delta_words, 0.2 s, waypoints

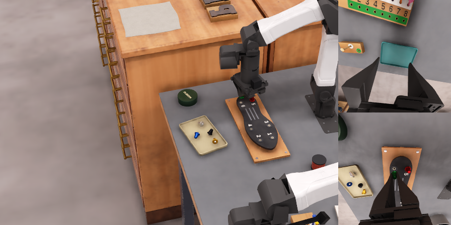R 169 1193 1452, 0 100 1, 90 0 44, 11. L 207 1160 780, -1 100 4, 20 4 -98, 75. Camera 2048, -4 66 75, 100 6 0

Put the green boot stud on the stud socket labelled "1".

R right 9 up 12 near 21 ccw 5 close 10 L tipaway 0
